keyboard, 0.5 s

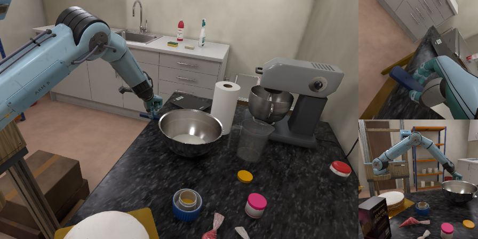R -86 572 977, 17 98 -4, 24 0 97, 18, tips 15 29 124, 24 63 125, 7 63 126, -10 40 58, -21 40 52. Camera 617, 4 51 86, 100 -8 0

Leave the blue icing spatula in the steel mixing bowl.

> d6 r104 w10 x15 ring -1 2 -2
